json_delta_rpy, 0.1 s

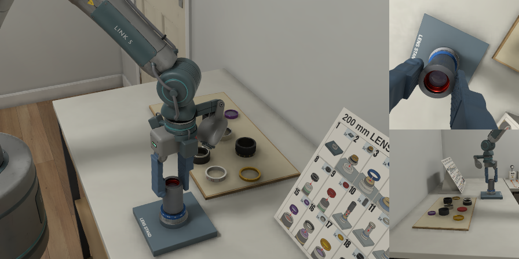R 460 -286 114, 0 1 -100, 99 14 0, 44. Base. Camera 172 -1038 757, 33 78 -53, 92 -40 0

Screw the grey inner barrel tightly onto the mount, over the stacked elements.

{"arm": {"position": {"x": -2.3, "y": -4.2, "z": 0.0}, "rotation": {"roll": 0.0, "pitch": 0.0, "yaw": -12.1}, "grip": 0.35}}
